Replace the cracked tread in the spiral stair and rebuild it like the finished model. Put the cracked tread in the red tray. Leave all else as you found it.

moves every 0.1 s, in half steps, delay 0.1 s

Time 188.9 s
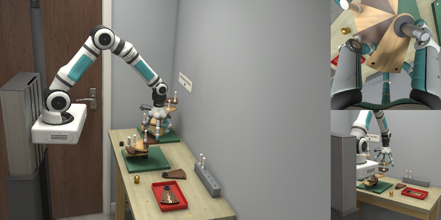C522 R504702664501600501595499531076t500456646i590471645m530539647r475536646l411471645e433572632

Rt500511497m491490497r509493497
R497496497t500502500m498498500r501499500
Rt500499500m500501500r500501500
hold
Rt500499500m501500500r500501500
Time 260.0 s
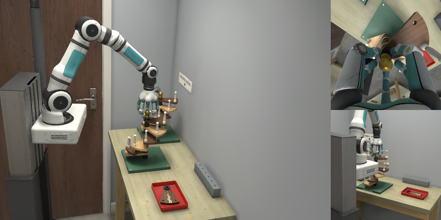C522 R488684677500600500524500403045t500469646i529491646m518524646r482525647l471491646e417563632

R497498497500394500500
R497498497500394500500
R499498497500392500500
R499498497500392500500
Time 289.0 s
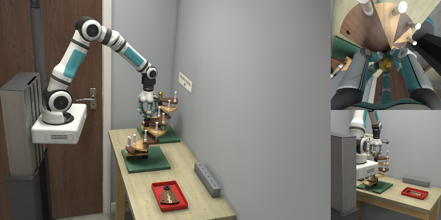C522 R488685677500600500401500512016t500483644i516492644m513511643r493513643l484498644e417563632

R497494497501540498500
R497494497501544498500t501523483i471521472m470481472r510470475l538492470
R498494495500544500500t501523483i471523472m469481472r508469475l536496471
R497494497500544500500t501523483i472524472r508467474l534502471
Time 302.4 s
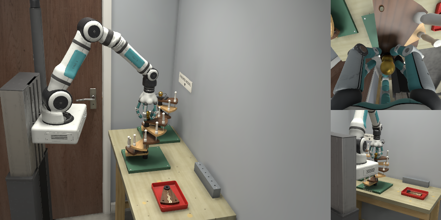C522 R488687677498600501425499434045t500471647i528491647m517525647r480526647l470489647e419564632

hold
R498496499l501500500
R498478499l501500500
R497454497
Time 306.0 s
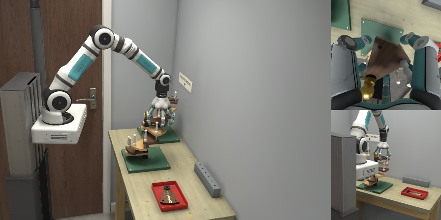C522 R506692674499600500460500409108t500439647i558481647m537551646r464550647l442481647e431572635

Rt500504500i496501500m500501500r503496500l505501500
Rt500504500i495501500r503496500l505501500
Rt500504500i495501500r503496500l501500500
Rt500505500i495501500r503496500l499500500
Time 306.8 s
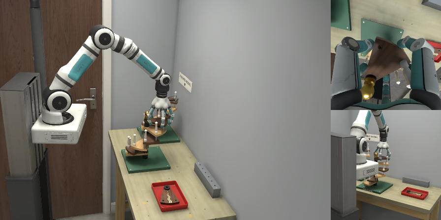C522 R506692674499600500460500408099t500447646i550484647m537551646r467546647l445482647e431572635

Rt500519496i475507493m484477496r517476494l526509495
Rt500521495i471509491m485479495r517474492l528510493
Ri470508491m490485497r513473492l524512494
Ri470507491m493485497r510473492l520514494
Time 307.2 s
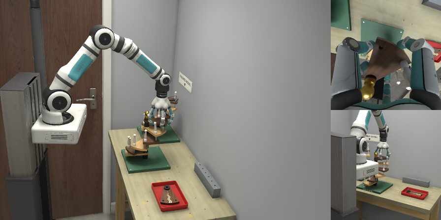C522 R506692674499600500460500409085t500451646i549486646m528542646r473544646l453480646e431572635

Ri470506491m494484497
Rr509472492l519515494
hold
Ri470506491m495483497r508471492l519516494
R497496501500496500500
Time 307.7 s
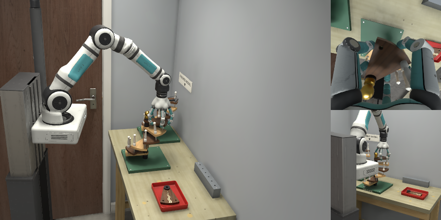C522 R506692674499600500460500409085t500451646i548485646m528542646r473544646l453480646e431572635

R498496504500490500500i470505491m496482497r507470492l519517494
R498496506501488498500
R498496506501488498500r506470492l518519494
Rm497481496r505470492
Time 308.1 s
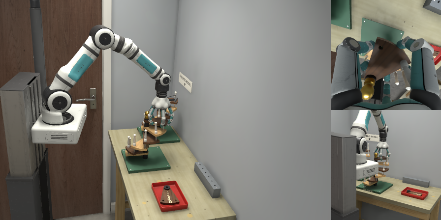C522 R506692676500600500466500406085t500451646i548485646m529542646r473544646l452480646e431572636

hold
Ri470504491r504469492l518520494
hold
Rt500514497i477504494m498486498r506476495l516512496
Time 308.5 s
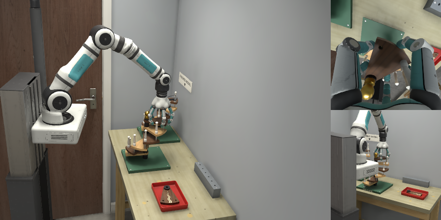C522 R506692676499600500467500405087t500450646i549484646m529542646r473545646l452480646e431572636

Rt500505499i492501498m499495499r502492499l505505499
R499494497t500499500i500501500m500501500r499500500l499500500
Ri501500500r499500500
Rm501500500r499500500
Rt500499500m501500500r499500500l499501500
Rt500497500i502499500m503502500r498501500l497500500
Rt500493500i506498500m505504500r495503500l494500500
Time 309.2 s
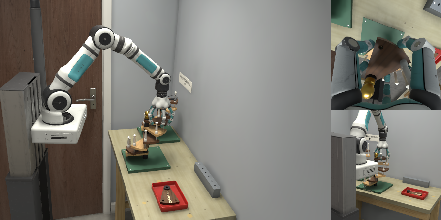C522 R506692676500600500467500405091t500447646i551484647m530544646r472547646l450479646e431572636

Ri505498500r493503500l493502500
Rt500497500m502502500r495501500l496502500
R496496498i501499500r498499500l499502500
R496478498m500499500
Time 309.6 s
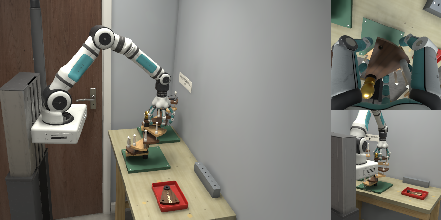C522 R506691676500600500467500405101t500442646i555482647m534547646r466548646l444481646e431572636

R496454498t500498500i502499500m501501500r499500500l499500500
R493428495t500495500i505498500m503504500r497503500l496499500
R488412493
R484406482i503499500
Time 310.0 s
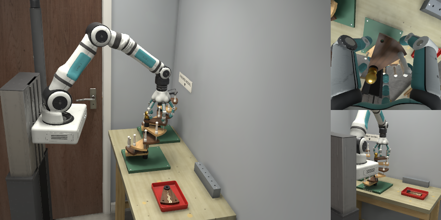C522 R505678675500600500467500405107t500438646i559481647m536550646r464550646l441481646e425568633

R480414470
R476432444
R472448423
R469456411
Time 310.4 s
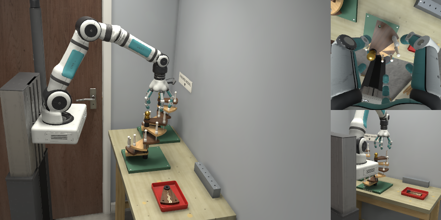C522 R501663665500600501467501405109t500437646i560481647m537551646r463551646l441480646e415561625

R466458407
R464454411
R467450419
R476456438
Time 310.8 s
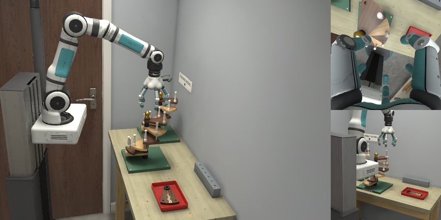C522 R494653647500600501467501405110t500437646i560481647m537551646r463551646l441480646e402556617

R488468458
R497482477
hold
hold
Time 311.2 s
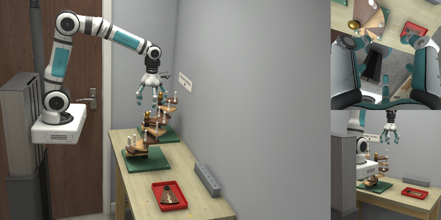C522 R492649641500600500467500405110t500437646i560481647m537551646r463551646l441480646e399555615

R498498499
hold
hold
hold
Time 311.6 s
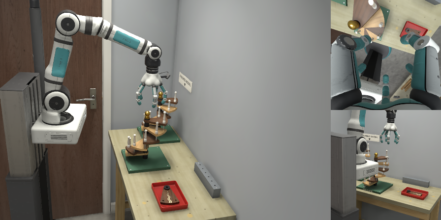C522 R492649641500600500467500405110t500437646i560481647m537551646r463551646l441480646e399555615

hold
hold
hold
hold
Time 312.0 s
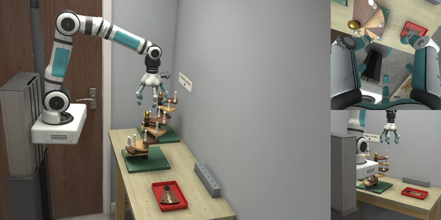C522 R492649641500600500467500405110t500437646i560481647m537551646r463551646l441480646e399555615

hold
hold
hold
hold
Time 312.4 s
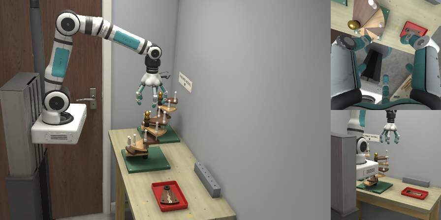C522 R492649641500600500467500405110t500437646i560481647m537551646r463551646l441480646e399555615

done
